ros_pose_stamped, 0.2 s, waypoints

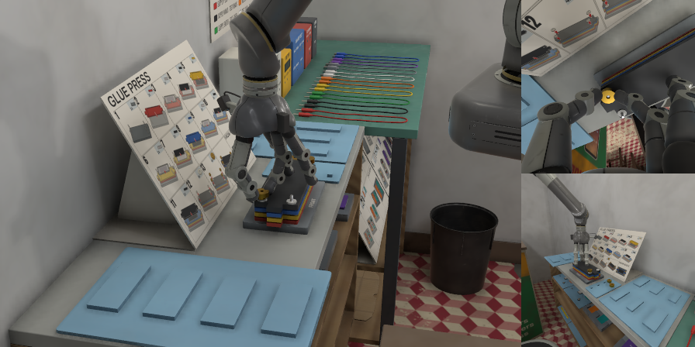R 471 207 78, 1 -1 -100, -27 -96 0, 18, tips 0 -21 175, 30 98 175, 0 19 177, -30 99 175. Base. Camera -162 1225 616, 49 -78 -39, -85 -52 -1
pose: {position: {x: 0.4706, y: 0.2071, z: 0.0779}, orientation: {x: 0.990, y: -0.138, z: 0.004, w: 0.003}}
gripper: {position: 0.0176}
thumb: {thumb_x: 0.0000, thumb_y: -0.0215, thumb_z: 0.1752}
index: {index_x: 0.0303, index_y: 0.0982, index_z: 0.1754}
middle: {middle_x: 0.0000, middle_y: 0.0194, middle_z: 0.1768}
ring: {ring_x: -0.0303, ring_y: 0.0988, ring_z: 0.1752}
base: {forward: 0.0000, left: 0.0000, turn_left: 0.000}

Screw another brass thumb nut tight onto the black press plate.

pose: {position: {x: 0.4692, y: 0.2077, z: 0.0758}, orientation: {x: 0.950, y: -0.312, z: 0.000, w: 0.000}}
gripper: {position: 0.0027}
thumb: {thumb_x: 0.0000, thumb_y: -0.0022, thumb_z: 0.1674}
index: {index_x: 0.0303, index_y: 0.0981, index_z: 0.1755}
middle: {middle_x: 0.0000, middle_y: -0.0103, middle_z: 0.1631}
ring: {ring_x: -0.0303, ring_y: 0.0986, ring_z: 0.1753}
base: {forward: -0.0001, left: 0.0000, turn_left: 0.000}
